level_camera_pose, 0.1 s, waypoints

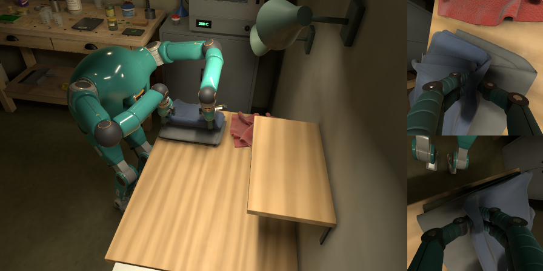R -143 903 1141, 8 90 42, 38 -42 82, 1, tips 0 -8 142, 12 10 145, -12 10 145. L 52 903 1110, 9 92 39, 13 37 -92, 2, tips 0 7 142, 12 -10 145, -12 -12 145. Base. Camera 1783, 2 66 75, 100 -3 0
R464726535508590542538458582001t500500500i500500500m500500500 L513726528509592539513537408002t500500500i500500500m500500500 B500500500

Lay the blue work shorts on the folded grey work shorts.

R464727533508591541539459583000t500521488i500482492m500481492 L513727526509592538513536408000t500480488i500519491m500520490
